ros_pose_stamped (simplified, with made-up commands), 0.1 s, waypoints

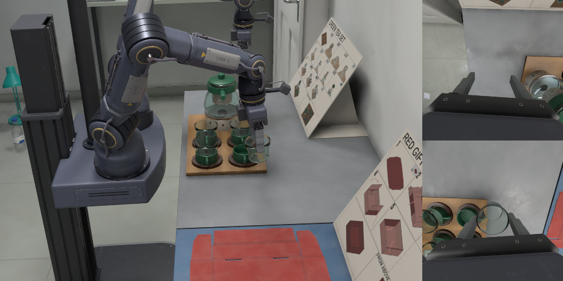R 441 -216 119, 9 0 -100, 9 -100 1, 70. L 463 318 152, 0 0 -100, -9 -100 0, 80. Base. Camera 264 -1587 871, 3 88 -48, 100 -6 -3
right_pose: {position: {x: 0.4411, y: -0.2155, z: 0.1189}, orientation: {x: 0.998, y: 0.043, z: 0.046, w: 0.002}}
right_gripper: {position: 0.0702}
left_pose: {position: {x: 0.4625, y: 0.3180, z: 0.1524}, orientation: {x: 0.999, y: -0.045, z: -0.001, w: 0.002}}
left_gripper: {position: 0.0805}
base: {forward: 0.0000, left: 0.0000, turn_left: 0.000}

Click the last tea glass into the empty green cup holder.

right_pose: {position: {x: 0.4297, y: -0.1353, z: 0.1310}, orientation: {x: 0.997, y: 0.043, z: 0.066, w: -0.004}}
right_gripper: {position: 0.0601}
left_pose: {position: {x: 0.4628, y: 0.3178, z: 0.1523}, orientation: {x: 0.999, y: -0.045, z: 0.001, w: 0.001}}
base: {forward: 0.0003, left: 0.0006, turn_left: -0.001}
